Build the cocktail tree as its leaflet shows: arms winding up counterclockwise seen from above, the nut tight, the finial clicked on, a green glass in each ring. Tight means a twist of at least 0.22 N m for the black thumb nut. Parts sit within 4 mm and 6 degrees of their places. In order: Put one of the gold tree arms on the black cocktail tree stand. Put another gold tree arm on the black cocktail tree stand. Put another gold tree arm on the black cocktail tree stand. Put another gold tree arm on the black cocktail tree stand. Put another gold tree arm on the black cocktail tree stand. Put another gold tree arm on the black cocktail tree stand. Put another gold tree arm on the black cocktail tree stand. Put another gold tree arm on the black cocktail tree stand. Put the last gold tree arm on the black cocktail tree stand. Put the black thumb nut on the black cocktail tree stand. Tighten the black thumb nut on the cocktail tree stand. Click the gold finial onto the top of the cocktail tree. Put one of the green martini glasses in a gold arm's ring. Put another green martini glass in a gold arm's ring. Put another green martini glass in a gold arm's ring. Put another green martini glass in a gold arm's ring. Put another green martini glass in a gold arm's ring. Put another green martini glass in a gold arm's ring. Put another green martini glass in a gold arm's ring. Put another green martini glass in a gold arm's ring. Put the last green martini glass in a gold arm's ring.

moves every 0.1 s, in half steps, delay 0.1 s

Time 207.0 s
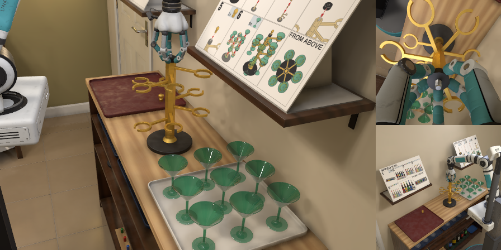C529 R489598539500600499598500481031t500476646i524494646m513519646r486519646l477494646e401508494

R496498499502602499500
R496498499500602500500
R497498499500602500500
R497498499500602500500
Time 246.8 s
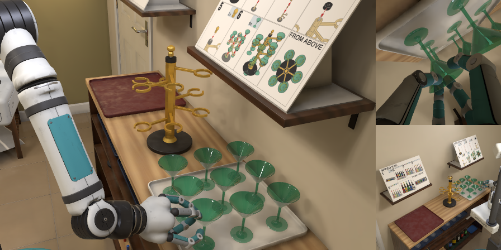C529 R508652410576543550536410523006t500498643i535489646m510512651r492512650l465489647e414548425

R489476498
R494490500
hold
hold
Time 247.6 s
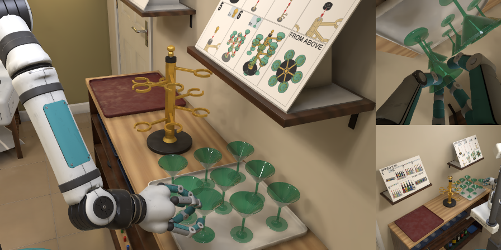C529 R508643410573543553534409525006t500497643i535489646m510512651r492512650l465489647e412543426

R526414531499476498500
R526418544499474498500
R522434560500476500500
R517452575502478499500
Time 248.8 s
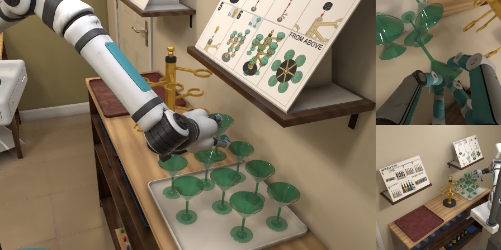C529 R520618458541542581519409538006t500498643i535489646m510512651r492512650l465489647e420532446

R515504594500484500500
R517508594502482499500
R518514591502482499500
R520518591500482500500
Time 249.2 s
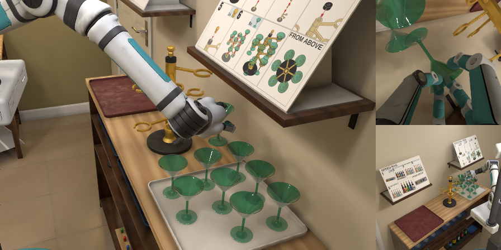C529 R524620479530542586514409540006t500498643i535489646m510512651r492512650l465489647e426535454

R519522589499482498500
R519524587499482498500
R519526580500484500500
R515524576502486499500
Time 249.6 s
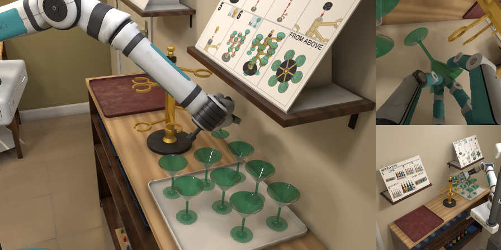C529 R529626499518543589508410542006t500498643i535489646m510512651r492512650l465489647e433543463

R505518566502488499500
R495512555502490499500
R481506535
R470502517
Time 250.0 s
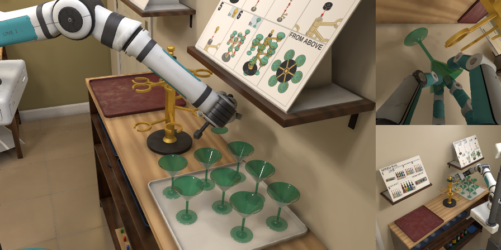C529 R530630512510542590504409542006t500498643i535489646m510512651r492512650l465489647e437550469

R477496506
hold
hold
hold
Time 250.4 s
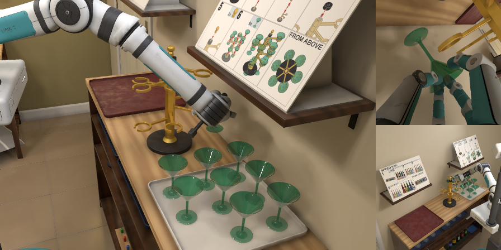C529 R526630514510542590504409541006t500498643i535489646m510512651r492512650l465489647e436547470

hold
hold
R497498497
hold
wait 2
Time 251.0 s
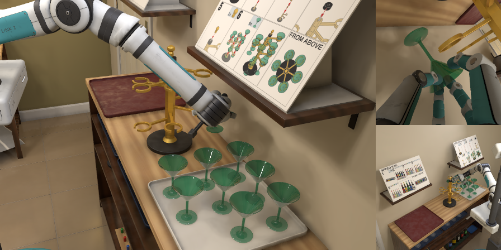C529 R526631514510542590504409541006t500498643i535489646m510512651r492512650l465489647e436547470

R485498505500500506500
R470498511502500510500
R461498514
R459500515
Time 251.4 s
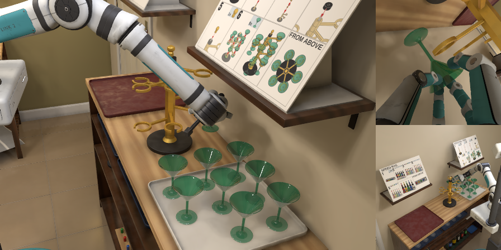C529 R522631515509542591508409541006t500498643i535489646m510512651r492512650l465489647e435545471

R462508514
R468518512
R479524506
R492526501
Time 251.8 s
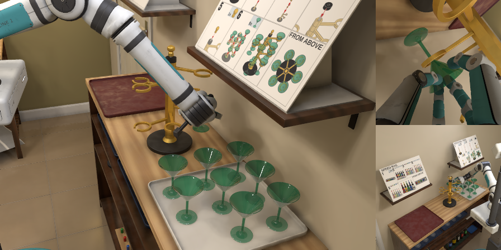C529 R515634518509541591508409541006t500498643i535489646m510512651r492512650l465489647e433540472

R497522499
R499516498498500501500
hold
hold
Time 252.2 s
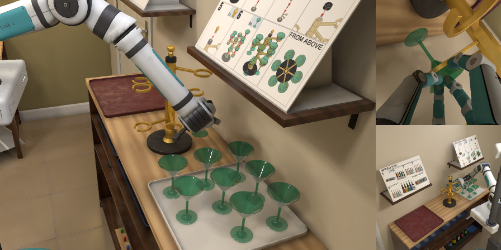C529 R515638518508542590509409542006t500498643i535489646m510512651r492512650l465489647e435543472

hold
Rt500491503m502504500r497504500
Rt500492502r497503500
Rt500492502r497503500
Rt500494501m503504500r497503500
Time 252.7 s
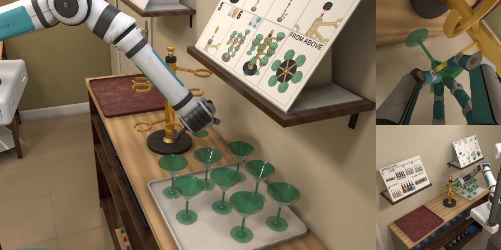C529 R515638518508542590509410542012t500492644i535489646m511514650r491514649l465489647e435543472

Rt500498501r497504500
Rt500499501m503504500
Rt500501501m503504500r497504500
Rm502504500r497503500
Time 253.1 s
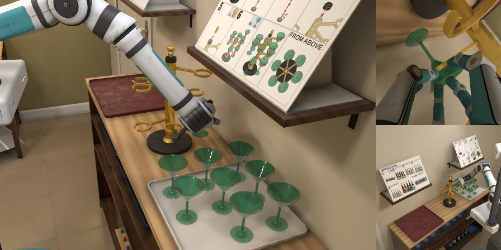C529 R515638518508542590509410542022t500487646i535489646m514518650r488518649l465489647e435543472

Rm502504500r497503500
Rm502504499r497503499
Rm502504499r497503499
Rm503504499r497504499
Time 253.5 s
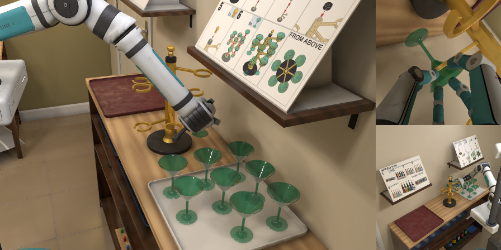C529 R515638518508542590509410542027t500488646i535489646m516522650r485521649l465489647e435543472

R497498499m500500497r499501498
R497490491
R495478481r501499499
R494470466
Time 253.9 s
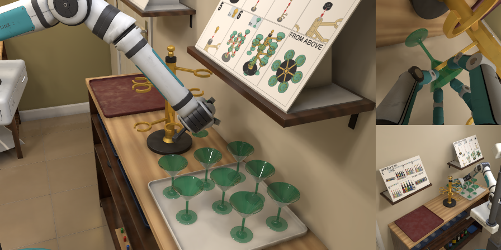C529 R515638517508542590509410542030t500488646i535489646m517523647r483523647l465489647e434542471

R492470456
R495476457
R495480468
R498488482
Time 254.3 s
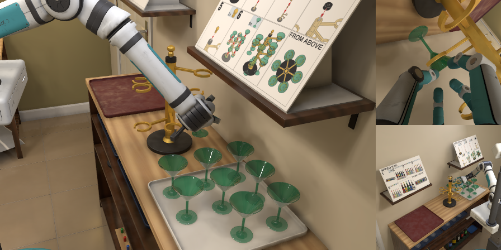C529 R514632509509542590509410542029t500488646i535489646m517523646r483523647l465489647e432539468

hold
hold
hold
hold
